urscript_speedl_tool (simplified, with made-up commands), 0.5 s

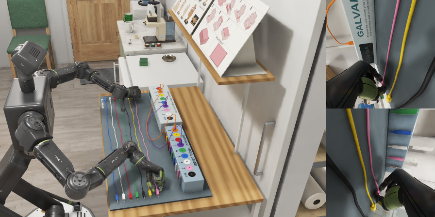R -3 1126 1083, 16 58 -80, 98 0 19, 0, tips 15 36 124, 16 57 126, 6 43 72, -9 41 64, -21 39 57. L -163 1124 1884, -16 58 79, -98 0 -20, 0, tips 15 -37 124, 16 -58 125, 6 -44 72, -10 -40 64, -21 -39 58. Base. Camera 1148, 1 54 84, 100 -2 0

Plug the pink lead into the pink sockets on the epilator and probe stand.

right: speedl(in_tool([-0.074, -0.001, -0.056, 0.05, 0.43, 0.29]), a=5)
right: rq_move(255)
right: set_thumb([-0.004, -0.031, 0.017])
right: set_index([-0.008, 0.030, 0.018])
right: set_middle([0.000, 0.001, -0.010])
right: set_ring([0.000, 0.000, -0.008])
right: set_little([0.000, 0.001, -0.005])
left: speedl(in_tool([-0.095, -0.009, -0.106, -0.08, 0.38, -0.42]), a=5)
left: rq_move(254)
left: set_thumb([-0.002, 0.023, 0.012])
left: set_index([-0.004, -0.025, 0.014])
left: set_middle([0.000, -0.001, -0.009])
left: set_ring([0.000, 0.000, -0.009])
left: set_little([0.001, 0.000, -0.006])
set_base([0.000, 0.000, 0.000])
